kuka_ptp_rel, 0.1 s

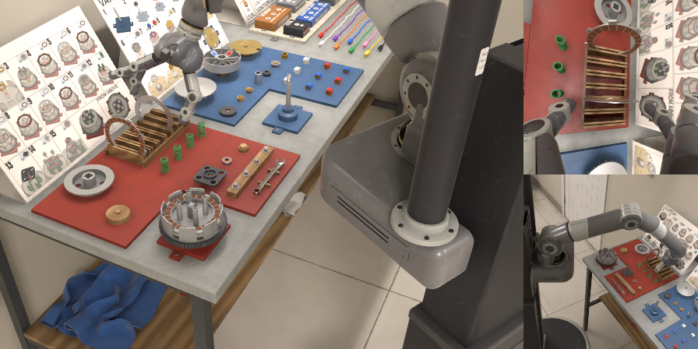R joints 5 58 15 76 9 51 -59, 739 170 98, 7 46 -88, 84 45 30, 119, tips 0 -72 176, 30 122 159, 0 70 178, -30 122 159. Torso joints 872. Base. Camera -438 689 862, 65 -45 -61, -57 -82 1

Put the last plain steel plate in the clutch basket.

PTP_REL {A1 -0.26, A2 0.65, A3 -0.02, A4 -0.51, A5 0.03, A6 -0.24, A7 0.15}
GRIP(119.8)
